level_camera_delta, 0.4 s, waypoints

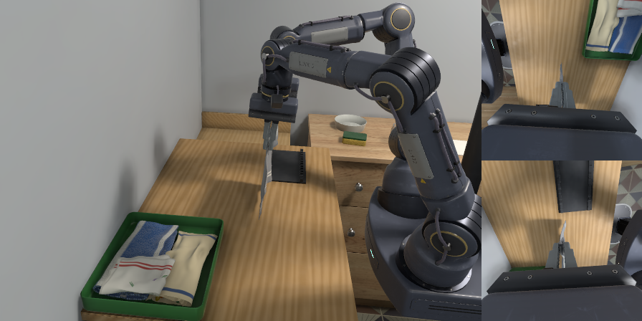R 108 466 1192, -7 100 1, 99 7 -14, 9. L 79 453 979, -7 100 1, -99 -7 13, 2. Base. Camera 706, 1 46 89, 100 -2 0

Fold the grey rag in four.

R560500488499500493497 L560500487499500494498 B500501500
